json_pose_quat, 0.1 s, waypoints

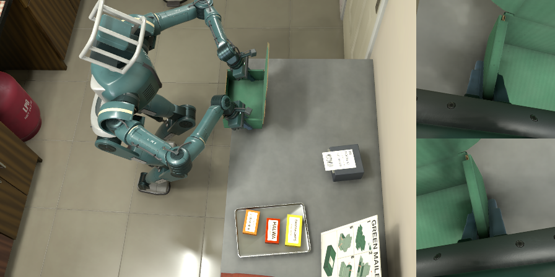R 536 -127 843, 50 -1 -87, -2 -100 0, 10. L 537 114 841, 48 0 -88, 0 -100 0, 9. Base. Camera 655 -1036 2591, -15 43 -89, 99 9 -12
{"right": {"position": [0.536, -0.127, 0.843], "rotation": [0.003, 0.966, -0.012, 0.259], "gripper": 0.010}, "left": {"position": [0.537, 0.114, 0.841], "rotation": [0.001, 0.969, -0.001, 0.247], "gripper": 0.009}, "base": [0.000, 0.000, 0.000]}

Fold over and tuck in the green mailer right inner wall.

{"right": {"position": [0.536, -0.127, 0.822], "rotation": [0.012, 0.967, -0.015, 0.255]}, "left": {"position": [0.537, 0.114, 0.838], "rotation": [0.007, 0.965, -0.013, 0.261], "gripper": 0.005}}
